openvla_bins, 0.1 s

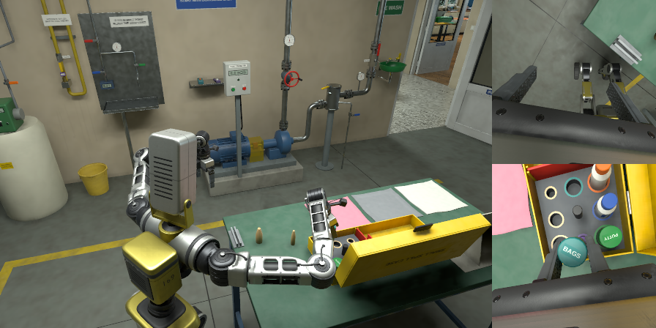R 345 272 1279, 41 73 55, 30 46 -83, 35. L -191 73 1479, 2 87 49, 62 38 -69, 110. Base. Camera 1037, -2 -87 -49

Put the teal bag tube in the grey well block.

141 126 130 128 130 130 1 128 128 128 128 128 128 255 128 128 128
